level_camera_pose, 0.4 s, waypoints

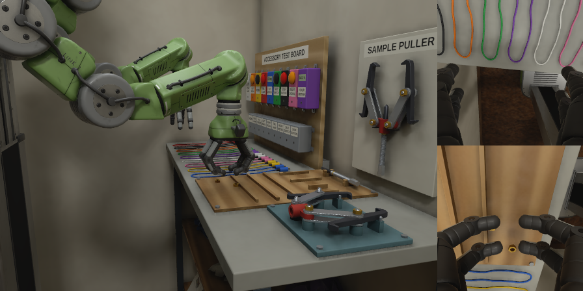R 19 222 800, -3 100 1, -94 -3 -33, 20, tips 18 -19 131, 18 18 130, -18 18 131, -18 -18 130. L -137 140 1200, 0 100 0, 31 0 -95, 126, tips 18 74 147, 18 -74 147, -18 -74 147, -18 74 147. Base. Camera 259, 0 18 98, 100 1 0
R505555450497600501406497467020t500500500i500500500m500500500r500500500 L466535550500600500531500405126t500500500i500500500m500500500r500500500 B500500500

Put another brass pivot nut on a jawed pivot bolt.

R496558465493600504441499419020i500500501r500501500
